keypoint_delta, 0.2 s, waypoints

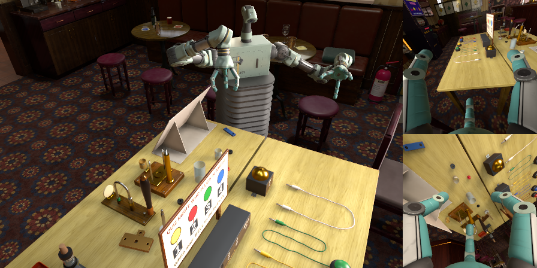R 92 679 1295, 4 94 -34, -11 -33 -94, 89, tips 0 -53 147, 45 26 146, -45 26 146. L 691 764 1456, -46 18 -87, -86 -34 38, 142, tips 0 82 147, 71 -41 147, -71 -41 147. Base. Camera 1085, -2 59 81, 100 3 0

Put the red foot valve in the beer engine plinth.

R501500500500501504499498496t500500500i500500500m500500500 L501500500 B499490525
